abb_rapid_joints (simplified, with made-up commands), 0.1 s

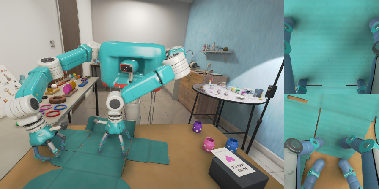R joints 69 32 -75 48 -79 73 -126, 557 -194 18, -13 27 -95, 85 -47 -25, 37, tips 0 -26 123, 25 0 123, 0 25 123, -25 0 123. L joints 87 16 -104 74 -85 59 -60, 451 18 12, 0 0 -100, -70 -72 0, 126, tips 0 73 123, 73 0 123, 0 -73 123, -73 0 123. Torso joints 433. Base. Camera 919 182 425, -94 -11 -32, -14 99 6
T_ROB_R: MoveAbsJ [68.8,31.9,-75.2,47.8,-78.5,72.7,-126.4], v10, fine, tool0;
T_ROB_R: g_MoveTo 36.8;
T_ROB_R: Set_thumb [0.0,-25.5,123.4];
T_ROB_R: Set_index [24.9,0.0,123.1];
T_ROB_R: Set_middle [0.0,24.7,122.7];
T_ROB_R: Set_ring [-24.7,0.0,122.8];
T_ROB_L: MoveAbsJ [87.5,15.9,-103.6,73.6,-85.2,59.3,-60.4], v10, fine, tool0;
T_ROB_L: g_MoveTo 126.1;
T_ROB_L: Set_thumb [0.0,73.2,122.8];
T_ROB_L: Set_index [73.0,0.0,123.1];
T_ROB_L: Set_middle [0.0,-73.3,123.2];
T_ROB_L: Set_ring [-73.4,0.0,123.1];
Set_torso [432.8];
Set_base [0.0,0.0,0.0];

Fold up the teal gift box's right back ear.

T_ROB_R: MoveAbsJ [66.7,36.7,-74.9,58.8,-81.4,64.9,-123.8], v500, fine, tool0;
T_ROB_R: g_MoveTo 38.1;
T_ROB_R: Set_thumb [0.0,-26.1,123.2];
T_ROB_R: Set_index [25.5,0.0,123.0];
T_ROB_R: Set_middle [0.0,26.3,123.8];
T_ROB_R: Set_ring [-25.0,0.0,122.9];
T_ROB_L: MoveAbsJ [85.8,14.9,-104.3,71.8,-85.7,58.2,-61.2], v100, fine, tool0;
T_ROB_L: g_MoveTo 118.4;
T_ROB_L: Set_thumb [0.0,66.2,125.2];
T_ROB_L: Set_index [73.5,0.0,123.0];
T_ROB_L: Set_middle [0.0,-63.5,126.8];
T_ROB_L: Set_ring [-56.4,0.0,128.1];
Set_torso [431.8];
